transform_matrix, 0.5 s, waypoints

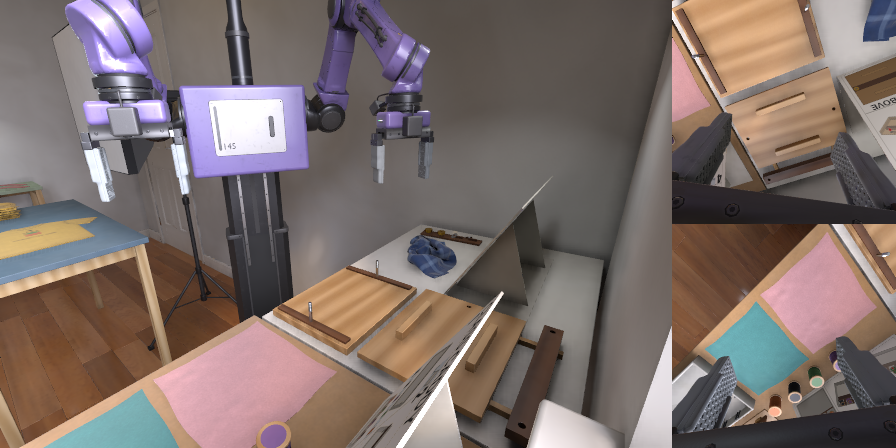R 570 -189 1143, 0 0 -100, 0 100 0, 94. L 522 267 1118, 0 0 -100, 0 100 0, 94. Base. Camera 1116 -65 1239, -90 28 -32, 31 95 -3
right matrix: -1.000 -0.001 -0.002 0.570 -0.001 1.000 0.001 -0.189 0.002 0.001 -1.000 1.143; gripper: 0.094
left matrix: -1.000 0.000 -0.003 0.522 0.000 1.000 0.002 0.267 0.003 0.002 -1.000 1.118; gripper: 0.094
base: 0.000 0.000 0.000

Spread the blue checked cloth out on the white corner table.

right matrix: -1.000 -0.001 0.000 0.568 -0.001 1.000 -0.001 -0.188 0.000 -0.001 -1.000 1.145
left matrix: -1.000 0.000 0.000 0.520 0.000 1.000 0.000 0.268 0.000 0.000 -1.000 1.118
base: 0.037 0.005 0.283
